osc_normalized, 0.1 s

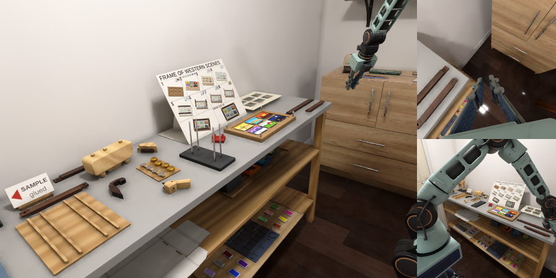R 550 -403 96, 33 -37 -87, -65 -76 8, 16. Base. Camera 126 1099 477, 63 -65 -41, -74 -67 -6

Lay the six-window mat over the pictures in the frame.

[0.090, 0.074, -0.003, -0.008, -0.092, -0.054, 0.76, 0.000, 0.000, 0.000]
